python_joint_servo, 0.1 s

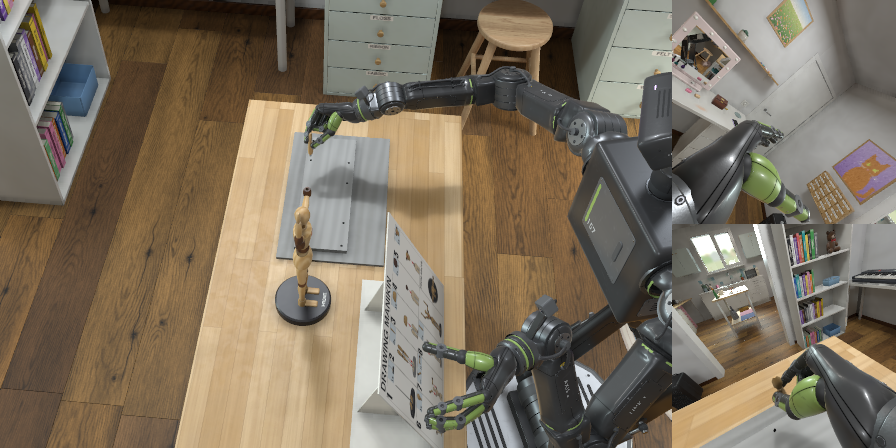R joints 19 65 -17 80 52 -30 80, 589 -537 145, 65 42 -64, 56 -83 2, 0, tips 15 35 124, 16 56 125, 7 45 63, -10 42 56, -22 42 51. L joints 44 26 -9 127 -14 -83 113, 555 304 486, 98 -22 2, -22 -97 -9, 96, tips 15 12 123, 21 -106 124, 4 -106 125, -13 -107 122, -28 -104 102. Torso joints 476. Base. Camera 839 824 1599, -14 -60 -79, -98 20 3
right.servo_j([0.334, 1.142, -0.303, 1.388, 0.907, -0.522, 1.390])
right.gripper.move(0.000)
right.move_thumb(0.015, 0.035, 0.124)
right.move_index(0.016, 0.056, 0.125)
right.move_middle(0.007, 0.045, 0.063)
right.move_ring(-0.010, 0.042, 0.056)
right.move_little(-0.022, 0.042, 0.051)
left.servo_j([0.760, 0.448, -0.165, 2.216, -0.240, -1.443, 1.974])
left.gripper.move(0.096)
left.move_thumb(0.015, 0.012, 0.123)
left.move_index(0.021, -0.106, 0.124)
left.move_middle(0.004, -0.106, 0.125)
left.move_ring(-0.013, -0.107, 0.122)
left.move_little(-0.028, -0.104, 0.102)
torso.move(0.476)
base.move(0.000, 0.000, 0.000)

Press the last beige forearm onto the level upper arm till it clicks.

right.servo_j([0.364, 1.129, -0.281, 1.505, 0.793, -0.643, 1.511])
right.move_thumb(0.016, 0.042, 0.122)
right.move_index(0.017, 0.050, 0.123)
right.move_ring(-0.011, 0.043, 0.056)
left.servo_j([0.759, 0.448, -0.166, 2.216, -0.240, -1.442, 1.974])
base.move(0.000, 0.000, -0.001)
